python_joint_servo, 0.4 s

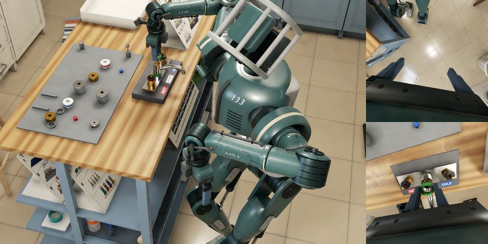R joints 92 128 -84 126 -87 97 38, 170 -519 146, 0 -1 -100, -66 -75 1, 33. L joints -26 128 45 123 125 -82 53, 343 237 257, 0 0 -100, 0 100 0, 110. Torso joints 405. Base. Camera 768 1090 1485, -29 -64 -71, -91 41 0
right.servo_j([1.597, 2.242, -1.458, 2.195, -1.515, 1.688, 0.671])
right.gripper.move(0.033)
left.servo_j([-0.456, 2.226, 0.789, 2.145, 2.177, -1.436, 0.931])
left.gripper.move(0.110)
torso.move(0.405)
base.move(0.000, 0.000, 0.000)

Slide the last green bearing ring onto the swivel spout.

right.servo_j([1.582, 2.248, -1.542, 2.198, -1.563, 1.604, 0.666])
right.gripper.move(0.028)
